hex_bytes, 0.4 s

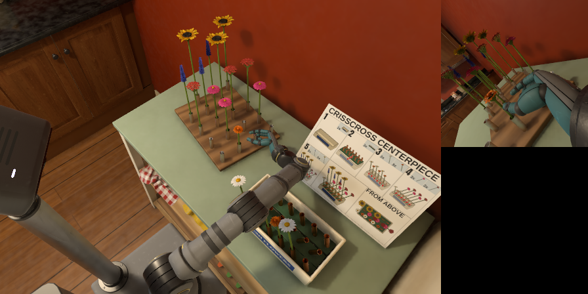R 107 891 688, -95 14 29, 31 8 95, 11, tips 13 22 105, 13 56 105, 6 36 62. Base. Camera 1017, -1 81 58, 100 1 0

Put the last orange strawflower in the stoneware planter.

8197F5978800800800DC7800800800800800800800800800800800800
